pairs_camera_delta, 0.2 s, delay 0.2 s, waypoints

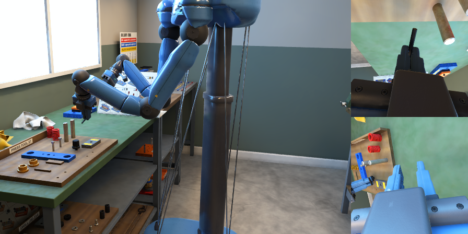R -412 -133 1849, -52 82 -23, 13 34 93, 27. L -419 -4 1598, -6 72 69, -93 -29 22, 6. Base. Camera 1376, 2 -97 -24

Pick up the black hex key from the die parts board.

R: position x=+1 y=+25 z=-31 rotation rx=-7.2 ry=-4.5 rz=-3.4 | L: position x=-23 y=-18 z=+50 rotation rx=+3.8 ry=+1.5 rz=-1.6 grip=-5 | base forward=+0 left=+0 turn_left=+0.0
